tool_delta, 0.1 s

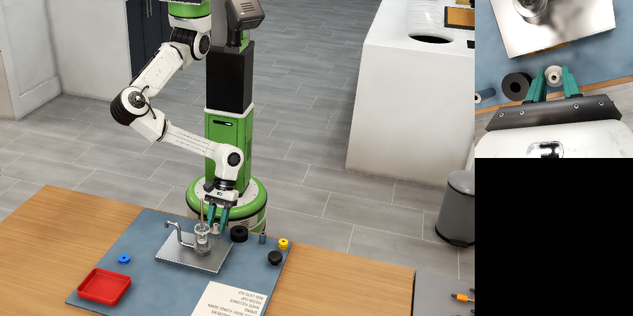R -44 1043 1344, -17 91 -39, -92 0 40, 33. Base. Camera 1078, 1 51 86, 100 -2 0

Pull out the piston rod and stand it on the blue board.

R515497491499500502500 B500500500
